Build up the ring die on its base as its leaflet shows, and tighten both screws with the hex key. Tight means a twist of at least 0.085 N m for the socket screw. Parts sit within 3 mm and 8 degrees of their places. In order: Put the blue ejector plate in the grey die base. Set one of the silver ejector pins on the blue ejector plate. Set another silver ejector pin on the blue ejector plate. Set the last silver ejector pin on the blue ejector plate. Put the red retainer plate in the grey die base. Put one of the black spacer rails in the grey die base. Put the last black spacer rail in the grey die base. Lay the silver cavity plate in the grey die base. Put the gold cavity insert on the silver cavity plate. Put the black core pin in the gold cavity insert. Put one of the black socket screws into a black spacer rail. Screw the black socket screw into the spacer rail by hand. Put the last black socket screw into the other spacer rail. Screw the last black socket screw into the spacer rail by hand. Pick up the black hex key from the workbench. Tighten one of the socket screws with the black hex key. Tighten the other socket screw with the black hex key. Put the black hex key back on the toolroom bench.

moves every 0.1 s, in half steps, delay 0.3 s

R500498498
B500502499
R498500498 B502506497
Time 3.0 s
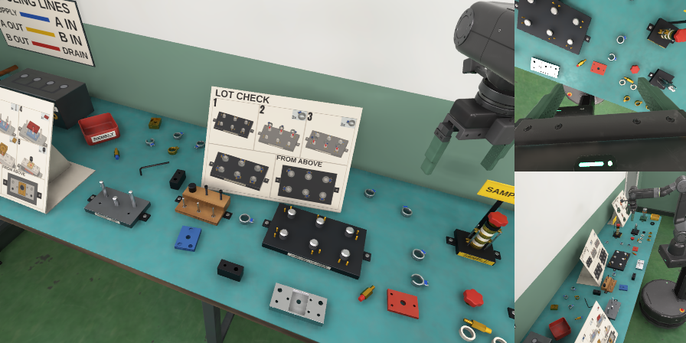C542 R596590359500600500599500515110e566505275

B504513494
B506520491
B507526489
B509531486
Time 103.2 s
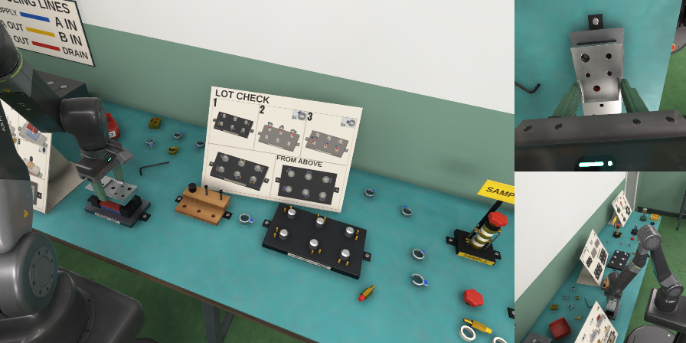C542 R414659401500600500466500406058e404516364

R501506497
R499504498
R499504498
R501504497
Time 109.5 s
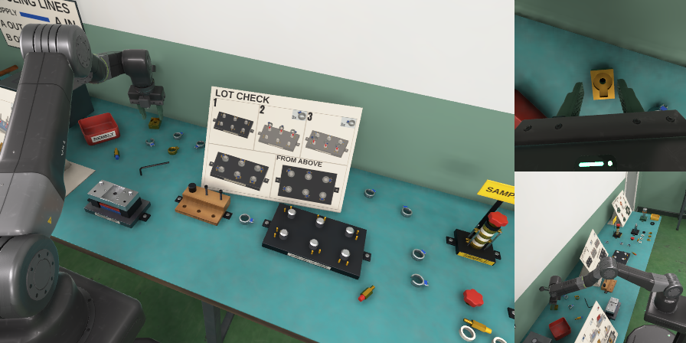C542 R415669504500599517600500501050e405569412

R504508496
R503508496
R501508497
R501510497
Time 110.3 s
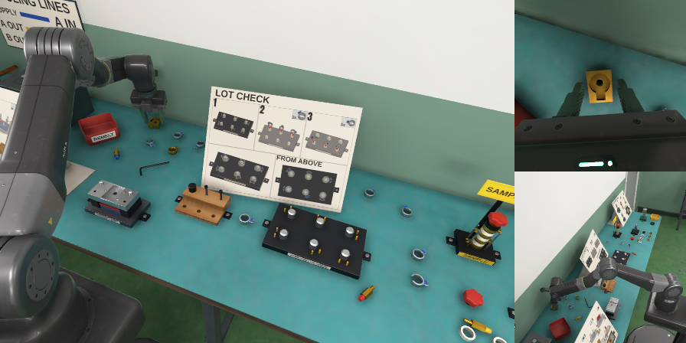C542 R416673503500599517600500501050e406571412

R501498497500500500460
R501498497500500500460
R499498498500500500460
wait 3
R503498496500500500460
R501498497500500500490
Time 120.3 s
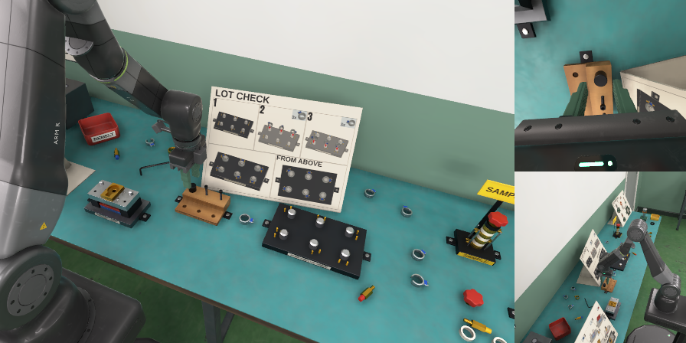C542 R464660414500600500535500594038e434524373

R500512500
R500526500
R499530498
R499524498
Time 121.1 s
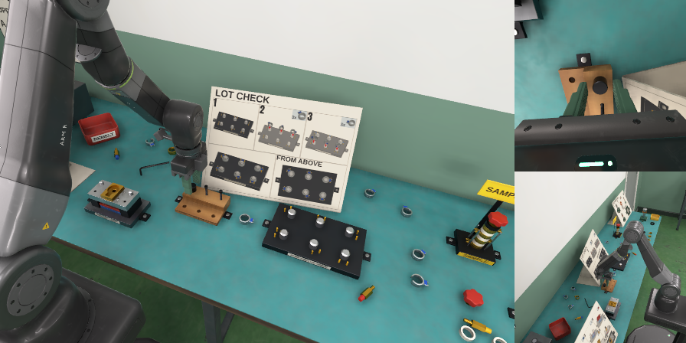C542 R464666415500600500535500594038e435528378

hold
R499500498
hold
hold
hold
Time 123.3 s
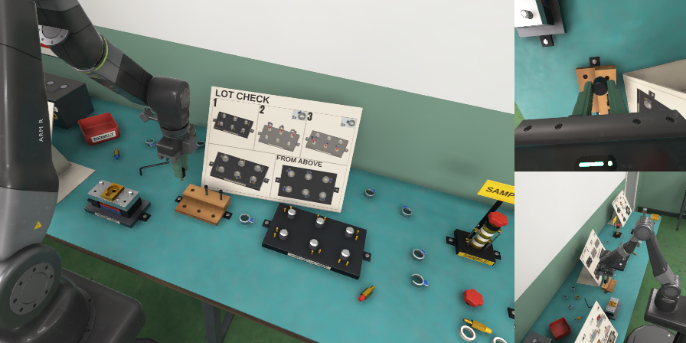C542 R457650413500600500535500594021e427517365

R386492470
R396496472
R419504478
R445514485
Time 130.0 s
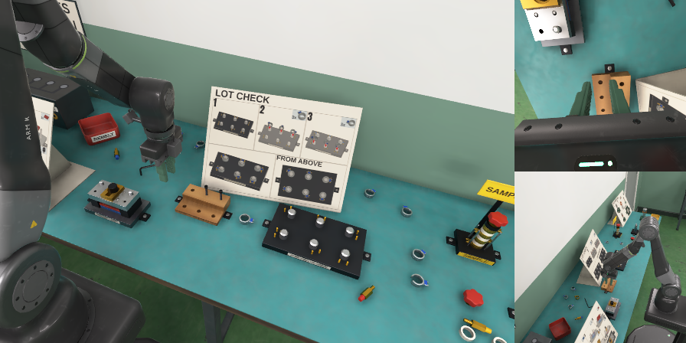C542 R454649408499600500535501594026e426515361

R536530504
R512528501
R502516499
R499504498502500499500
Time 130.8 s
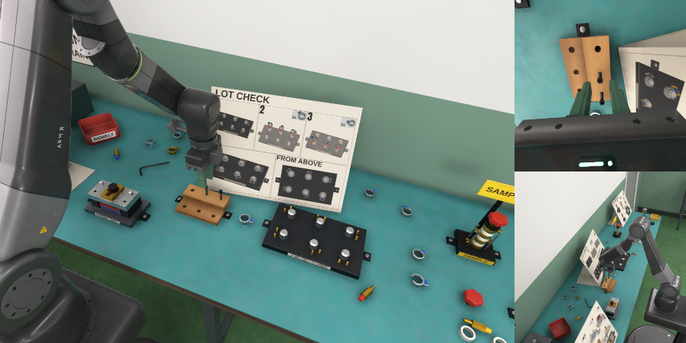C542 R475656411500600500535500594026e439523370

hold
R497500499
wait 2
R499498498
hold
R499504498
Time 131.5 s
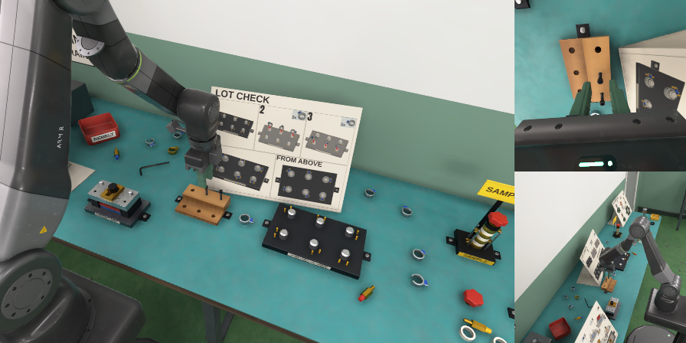C542 R475656411500600500535500594026e439523370

R499516498
R499524498
R499522498
R499514498
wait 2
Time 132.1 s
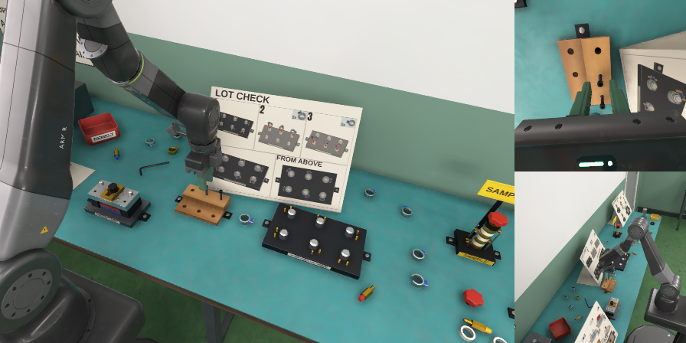C542 R475660411500600500535500594026e440524372

R499498498500500500474
hold
hold
hold
hold
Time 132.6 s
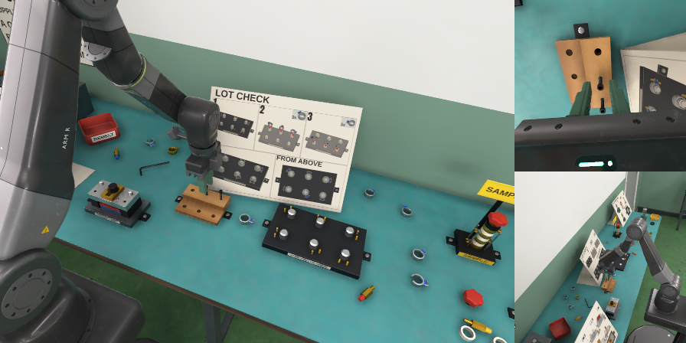C542 R475662411500600500535500594026e440525373

hold
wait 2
R499476498
R497454499
R495440498
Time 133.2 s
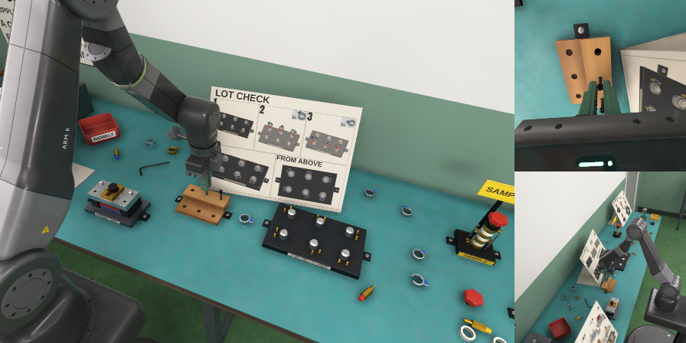C542 R475662411500600500535500594009e440525373

R487440497
R473444496
R457450495
R433460491500498500500
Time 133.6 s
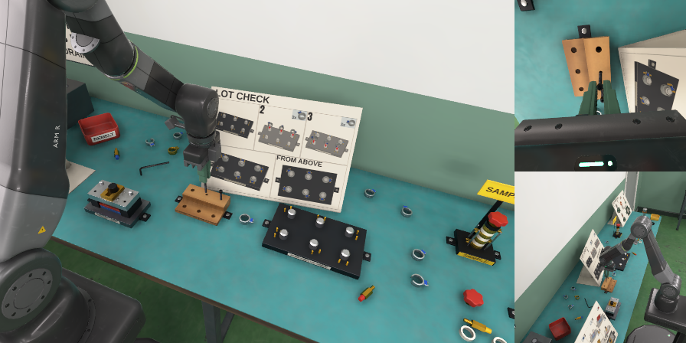C542 R474652411500600500535500594009e438521368

R411468489
R394478484500498500500
R386486483
R385490484499496503500
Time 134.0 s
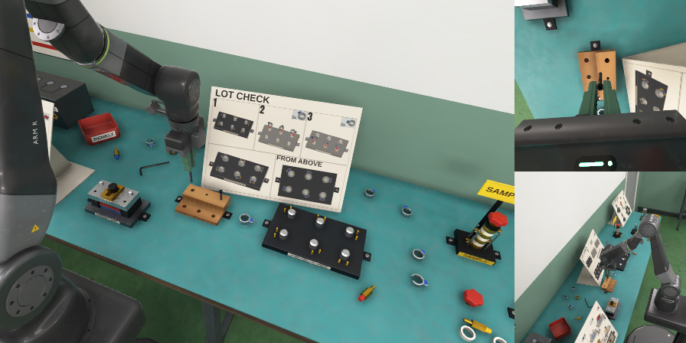C542 R462642409501600500534500594009e430515359

R383490485499496503500
R382490483
R382490483501498502500
R387492485501496502500
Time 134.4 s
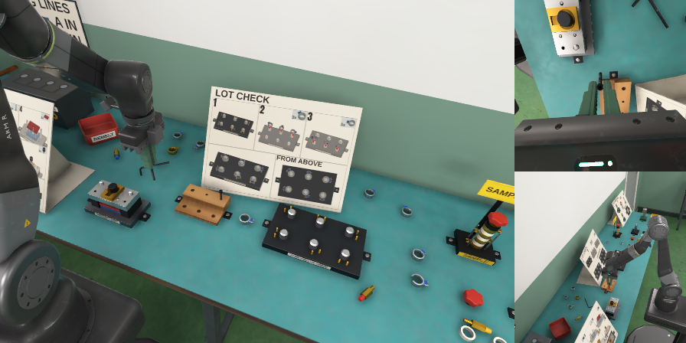C542 R438639406501600500532500595009e418510351

R394494486
R416502489499498503500
R440508492
R469518496
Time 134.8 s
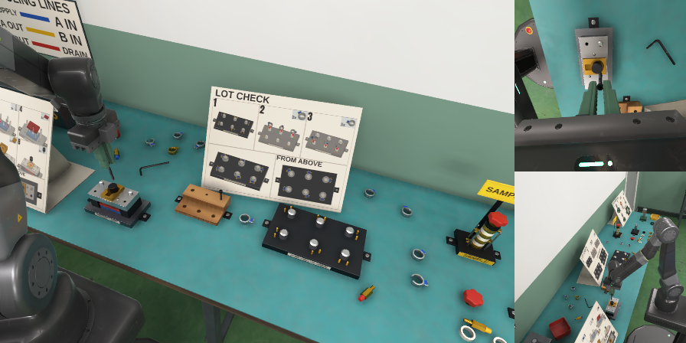C542 R413637403501600500530499595009e408508344

R490524498
R500522500
R500512500
hold
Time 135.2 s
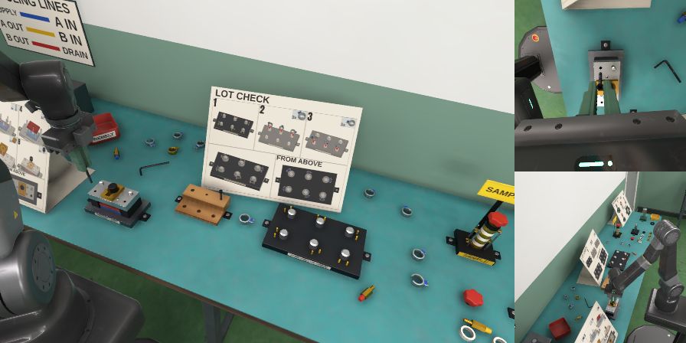C542 R402640402500600500529500596009e403508344

R501500497
hold
hold
hold
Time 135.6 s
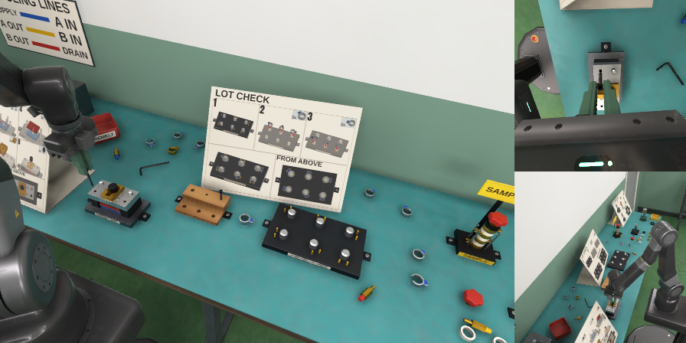C542 R401642402500600500529500596009e402509347

hold
hold
R502500499
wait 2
R502498499
hold
R502500499
R502502499
R501504497
R501506497
R502506499
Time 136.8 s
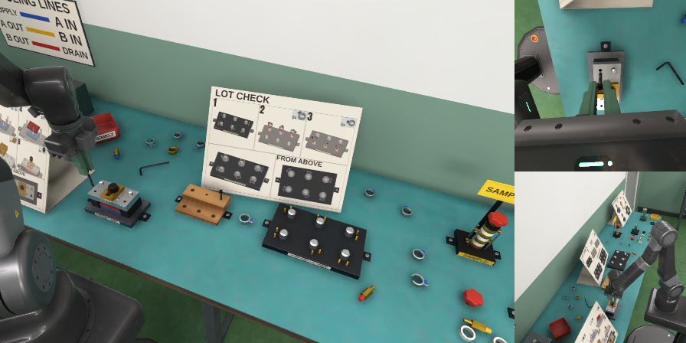C542 R402643402500600500529500596009e402509347

R502506499
R502508499
R501510497
R501510497
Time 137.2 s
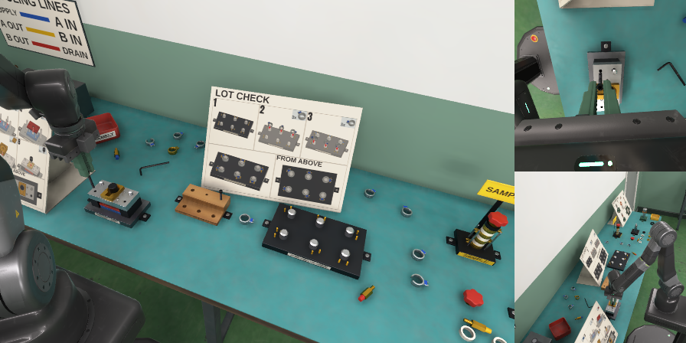C542 R402644402500600500529500596009e402510348

R500508500
R500508500
R502506499
R501506497
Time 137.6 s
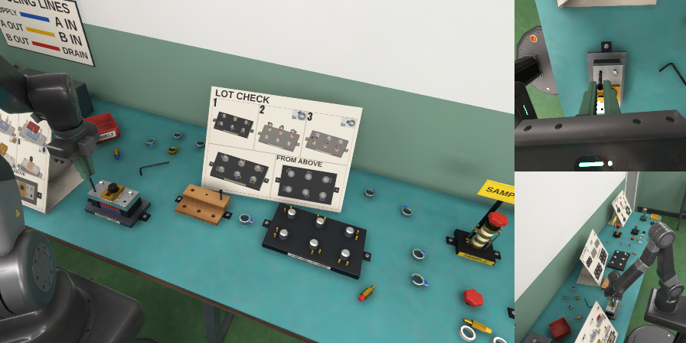C542 R402646402500600500529500596009e401510350

R501508497
R502510499
R502510499
R499510498
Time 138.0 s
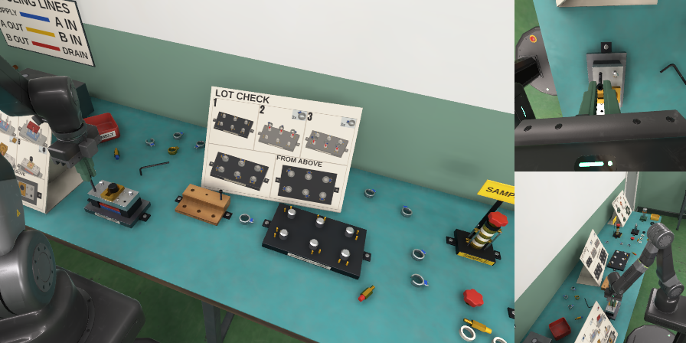C542 R402648402500600500529500596009e401511352

R499510498
R502510499
R502510499
R501510497
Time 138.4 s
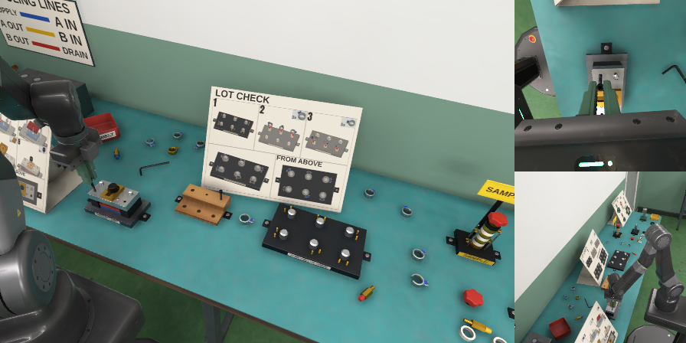C542 R402650402500600500529500596009e400512354

R501510497
R502510499
R502510499
R502510499
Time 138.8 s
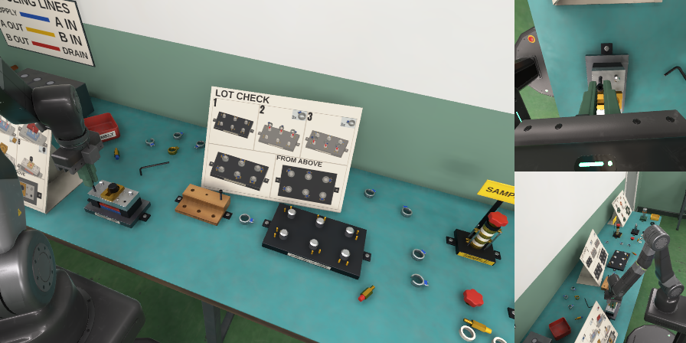C542 R402653402500600500529500596009e399513356

R501510497
R499510498
R500510500
R502510499
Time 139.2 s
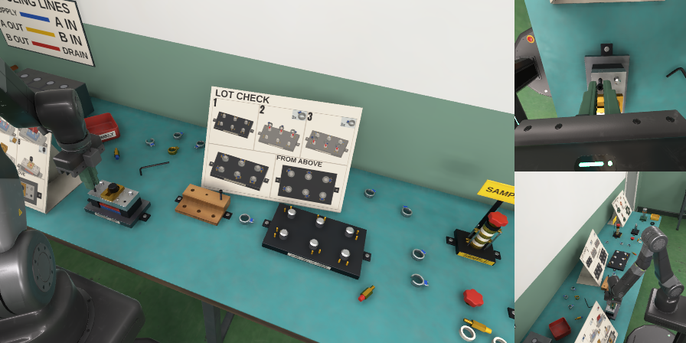C542 R402655402500600500529500596009e399514359

R502510499
R501508497
R501506497
R502506499
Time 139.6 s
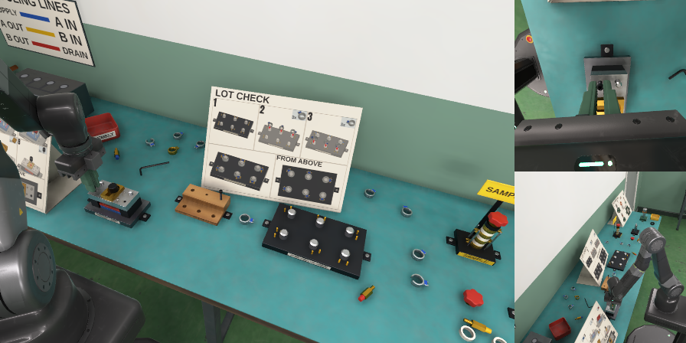C542 R402658402500600500529500596009e398516361

hold
R501498497
hold
hold
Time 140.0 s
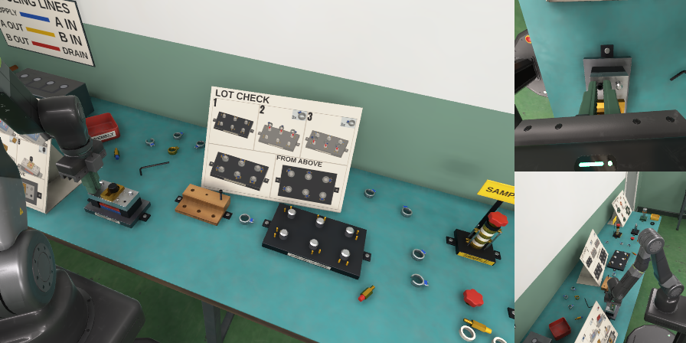C542 R402659402500600500529500596009e397517363

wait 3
R501498497500542500500
R501498497500584500500
R501498497500598500500
R501498497500600500500
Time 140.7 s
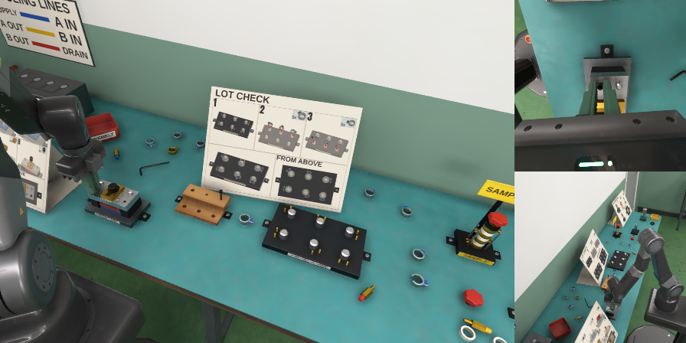C542 R402659402500600500529500596009e397517363

R502498499500600500500
R502498499500600500500
R502498499500600500500
R502498499500598500500
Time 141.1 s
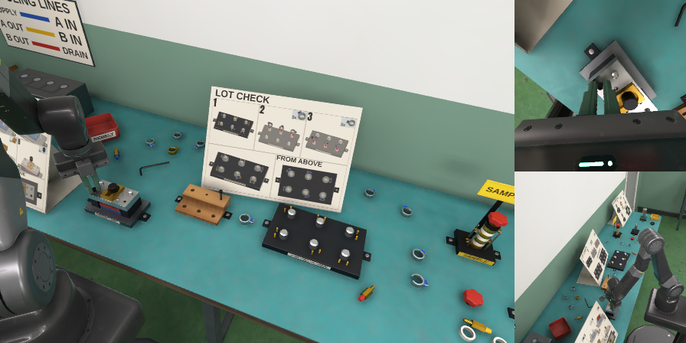C542 R402659402500600500588500547009e397517363

R502498499500598500500
R502498499500600500500
R504498498500600500500
R504498498500600500500
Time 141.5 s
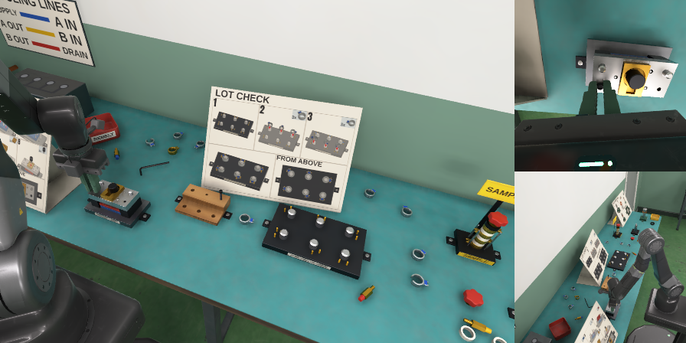C542 R402659402500600500597500474009e397517363

R504498498500600500500
R504498498500600500500
R504498498500600500500
R504498498500594500510
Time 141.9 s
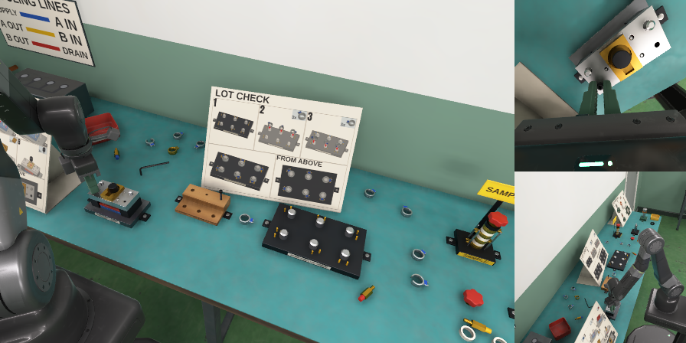C542 R401659402500600500552500415009e397517363

R504498498500562500508
R503498496499520498500
R503498496499462498500
R504498496500414500500
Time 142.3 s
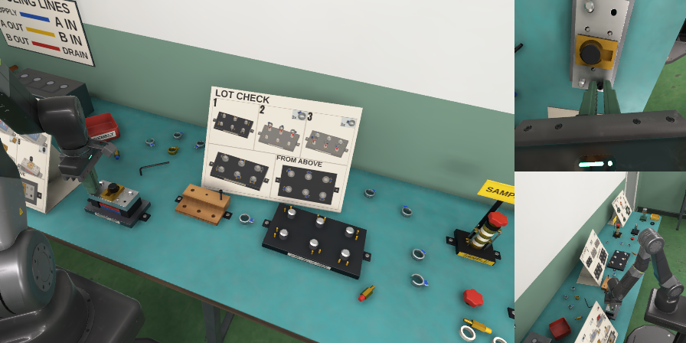C542 R401659402499600500484500401009e397517363

R504498498500396500500
R502498499500392500500
R500500500500392500500
R500500500500392500500
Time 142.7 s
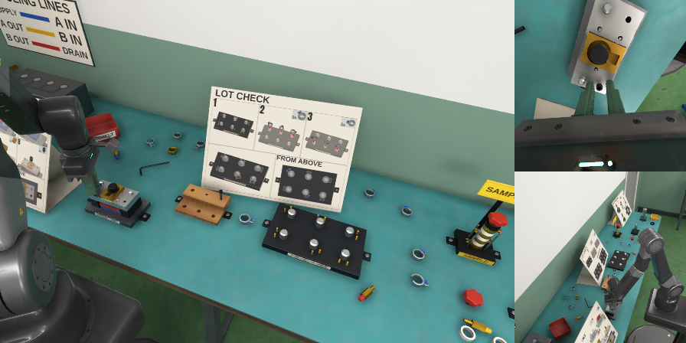C542 R402659402500600500521500402017e397517363

R500498500500392500500
R501498497500394500500
R501500497500394500500
R502500499500392500500
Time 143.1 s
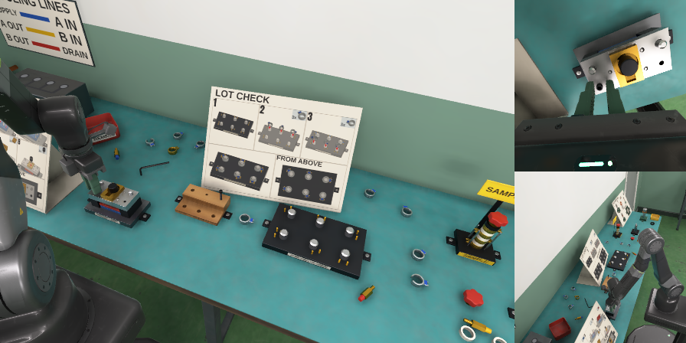C542 R402659402500600500586500449017e397517363

R502498499500392500500
R501498497500392500500
R501498497500394500500
R500500500500394500500
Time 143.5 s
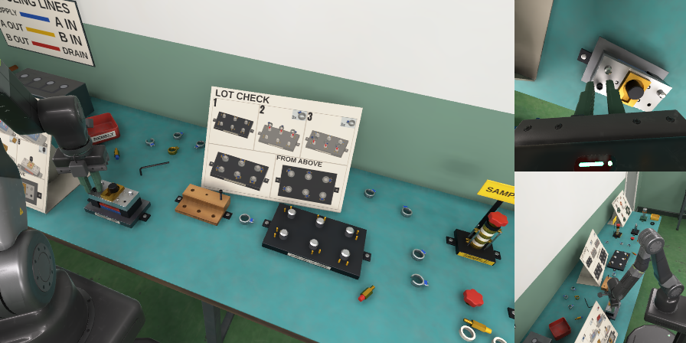C542 R402659402500600500599500517017e397517363

R500500500500392500500
R502500499500392500500
R501498497500392500500
R501498497501392502500
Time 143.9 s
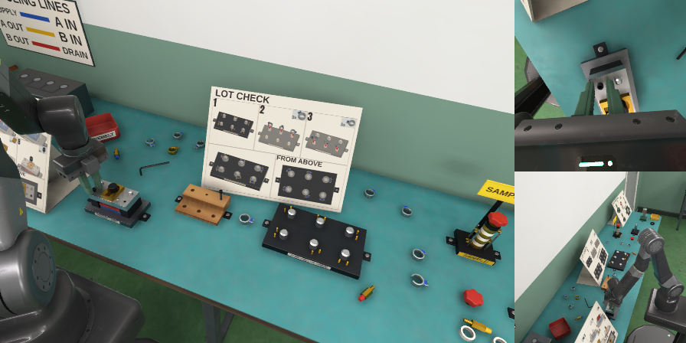C542 R402659402500600500547500588017e397517363

R501498497501394502500
R502500499500394500500
R502500499500392500500
R500498500500392500500
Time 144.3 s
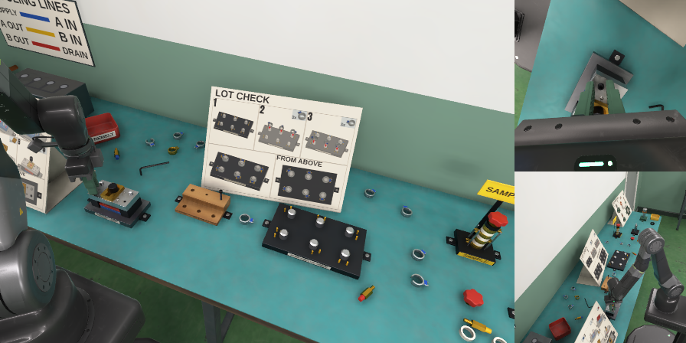C542 R402659402500600500467500594017e397517363

R502498499500394500500
R501500497501400502483
R501500497501434502500
R502498499500472500500
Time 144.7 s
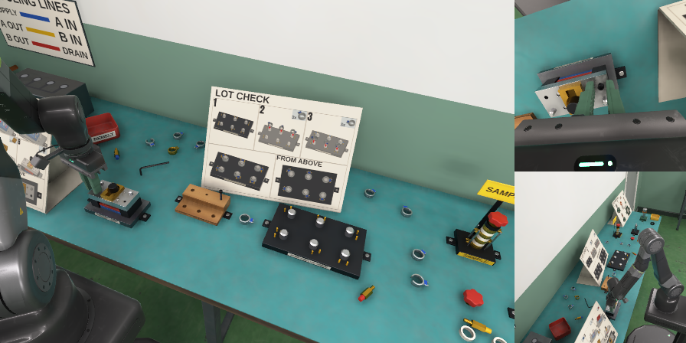C542 R402659402500600499409500541017e397517363

R502498499500492500500
hold
R502498499502500499500
hold
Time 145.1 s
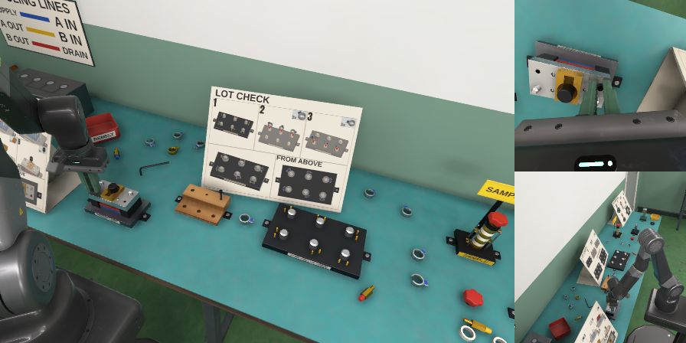C542 R402659402500600499400500501009e397517363

hold
hold
R502498499500546500500
R502498499500590500500
R502498499500606500500
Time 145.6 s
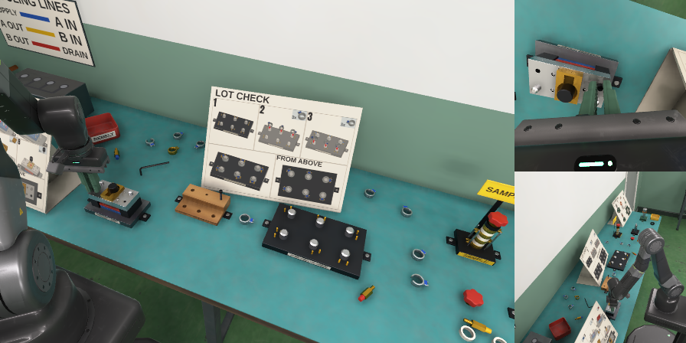C542 R402659402500600500400500501009e397517363

R504498498500608500500
R504498498500608500500
R504498498499608498500
R504498498499608498500
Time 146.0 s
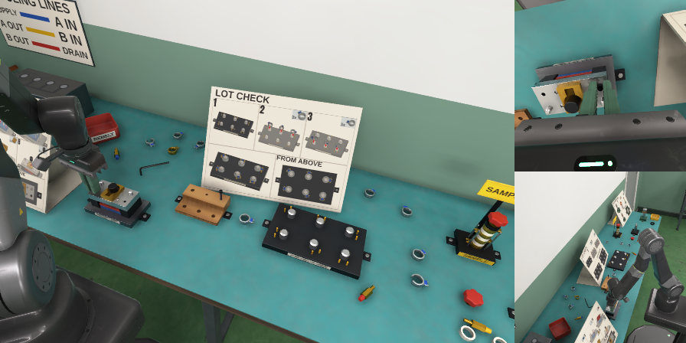C542 R402659402500600500414500552009e397517363

R504498498500608500500
R504498498500608500500
R504498498499608498500
R504498496499608498500
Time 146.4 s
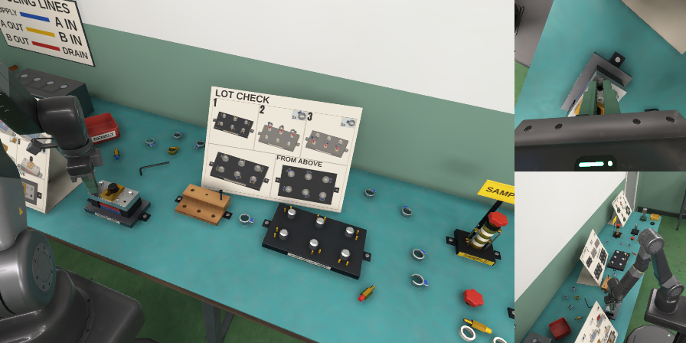C542 R401659402500600500479500598009e397517363

R504498496500608500500
R504498496498608501500
R503498496498608501500
R503498496499608498500
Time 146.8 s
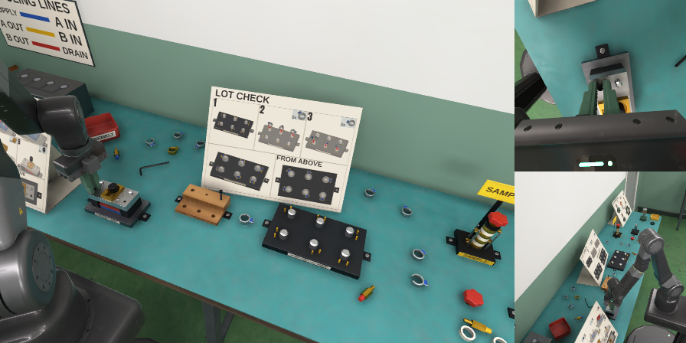C542 R401659402500600500557500582009e397517363

R503498496499606498500
R503498496498606501500
R503498496500608500500
R503498496500608500500
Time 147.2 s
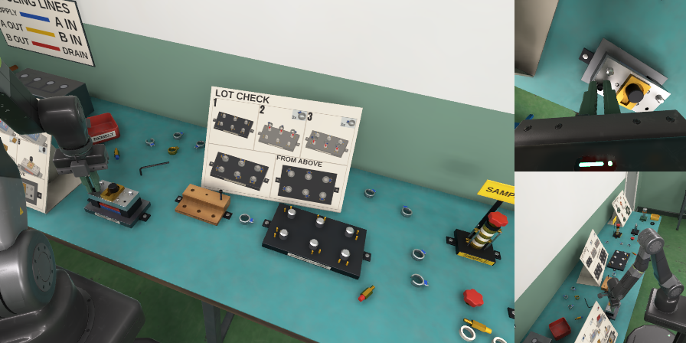C542 R402659402500600500597500525009e397517363

R503498496500608500500
R503498496500608500500
R501500497500608500500
R501500497500608500500
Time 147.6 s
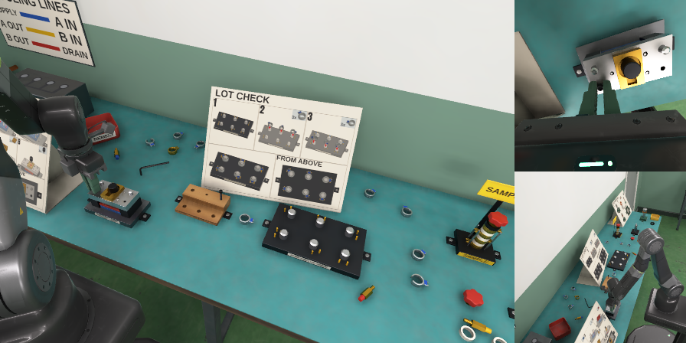C542 R402659402500600500579500439009e397517363

R501500497500600500510
R501500497500566500508
R501498497500520500500
R501498497500462500500
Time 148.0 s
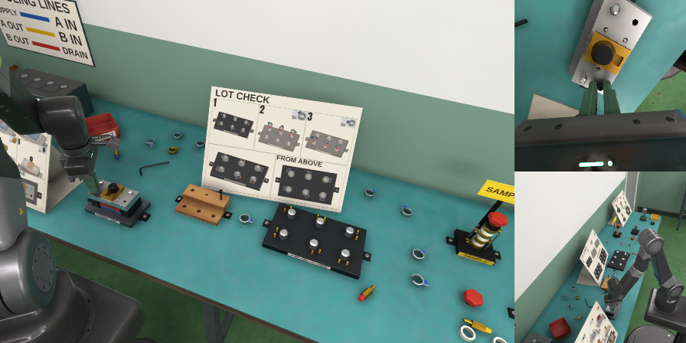C542 R402659402500600500509500400009e397517363

R501500497500416500500
R502500499500398500500
R502498499500394500500
R502498499500392500500
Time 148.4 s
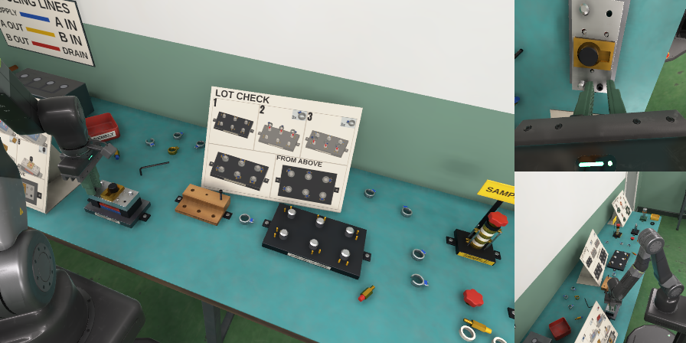C542 R402659402500600500493500400019e397517363

R499498498500392500500
R499500498500394500500
R502498499500394500500
R502498499500394500500
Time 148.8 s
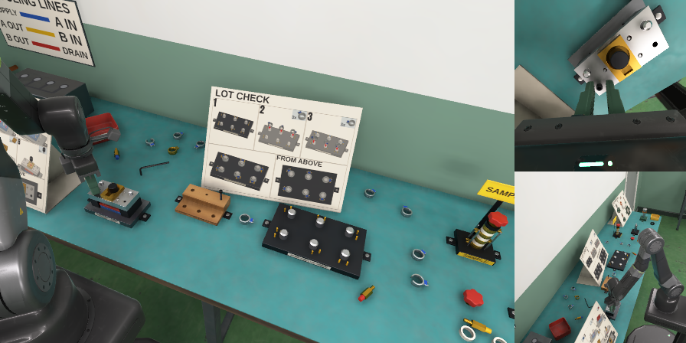C542 R402659402500600500566500425017e397517363

R502498499500394500500
R501500497500392500500
R501500497500392500500
R500498500500394500500
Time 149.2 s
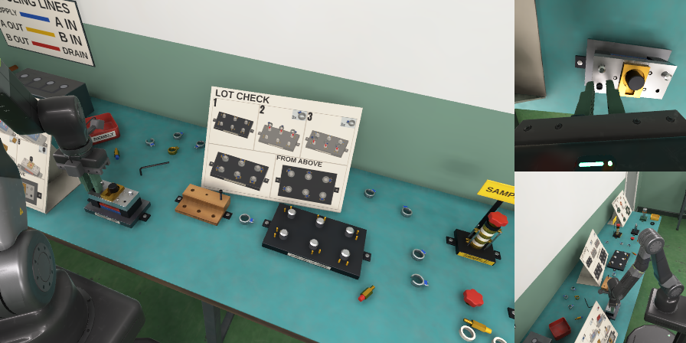C542 R402659402500600500600500496017e397517363

R500498500500394500500
R501498497500394500500
R501500497500392500500
R502500499500392500500
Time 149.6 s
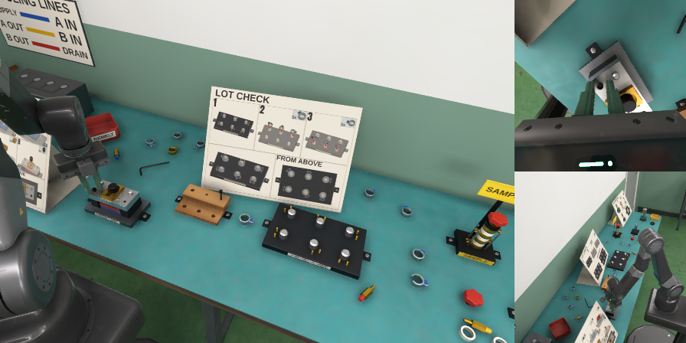C542 R402659402500600500572500570017e397517363

R502498499500394500500
R502498499501394502500
R501498497501394502500
R499498498500394500500
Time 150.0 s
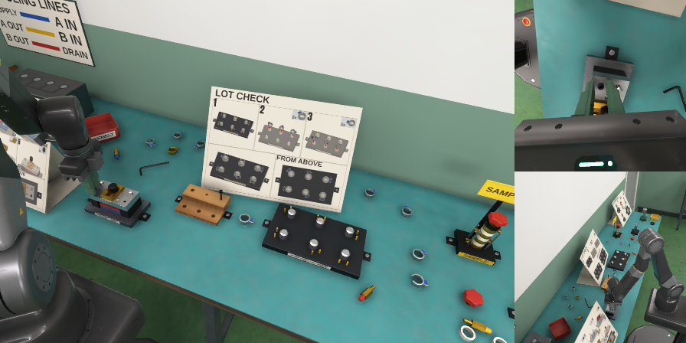C542 R402659402500600500499500600017e397517363

R500498500500392500500
R502500499500392500500
R502500499500400500483
R501500497501434502500
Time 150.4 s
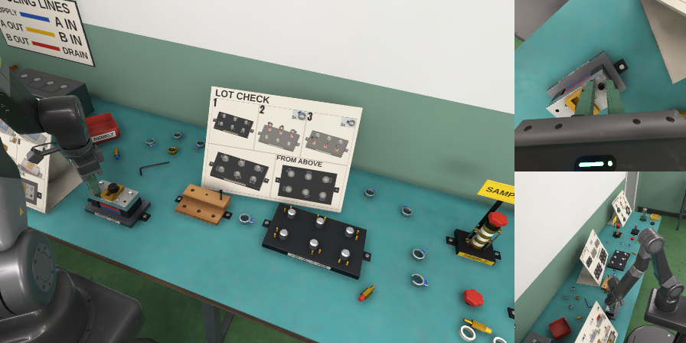C542 R402659402500600500434500576017e397517363

R501498497501472502500
hold
hold
R502498499500500500500
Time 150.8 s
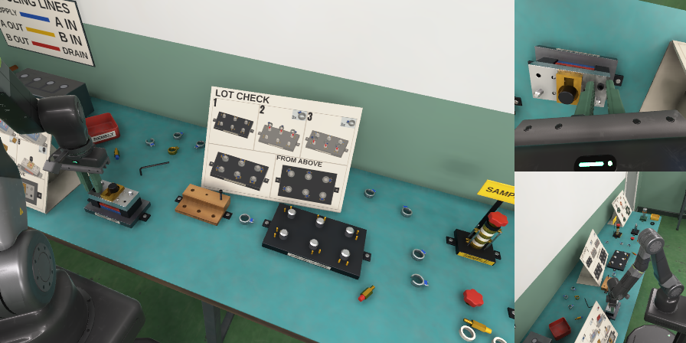C542 R402659402500600500400500507011e397517363

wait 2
R502498499500546500500
R502498499500590500500
R504498498499606498500
R504498498499606498500
